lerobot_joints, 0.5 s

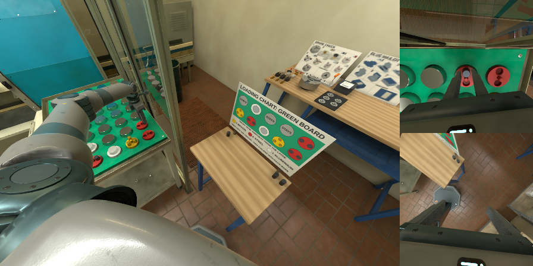R joints 131 76 -95 139 -57 104 -113, 333 -359 485, 0 0 -100, 0 -100 0, 128. L joints 58 60 -72 50 85 -72 -31, 589 691 69, 0 0 -100, -33 -94 0, 32. Torso joints 942. Base. Head 25 50. Camera 125 33 762, 58 27 -77, 42 -91 0
{"right_j1.pos": 130.5, "right_j2.pos": 75.5, "right_j3.pos": -95.2, "right_j4.pos": 138.9, "right_j5.pos": -57.2, "right_j6.pos": 103.9, "right_j7.pos": -112.9, "right_grip.pos": 100, "left_j1.pos": 57.5, "left_j2.pos": 60.1, "left_j3.pos": -71.8, "left_j4.pos": 50.2, "left_j5.pos": 84.8, "left_j6.pos": -71.8, "left_j7.pos": -31.0, "left_grip.pos": 25, "t1.pos": 941.7, "forward.pos": 0.0, "left.pos": 0.0, "turn_left.pos": 0.0, "pan.pos": 25.0, "tilt.pos": 49.9}

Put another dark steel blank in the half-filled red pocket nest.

{"right_j1.pos": 130.5, "right_j2.pos": 75.6, "right_j3.pos": -95.2, "right_j4.pos": 139.0, "right_j5.pos": -57.3, "right_j6.pos": 103.9, "right_j7.pos": -112.9, "right_grip.pos": 100, "left_j1.pos": 56.4, "left_j2.pos": 72.2, "left_j3.pos": -73.4, "left_j4.pos": 78.8, "left_j5.pos": 83.3, "left_j6.pos": -71.8, "left_j7.pos": -13.7, "left_grip.pos": 25, "t1.pos": 942.2, "forward.pos": -0.2, "left.pos": -0.1, "turn_left.pos": 0.0, "pan.pos": 25.0, "tilt.pos": 49.9}
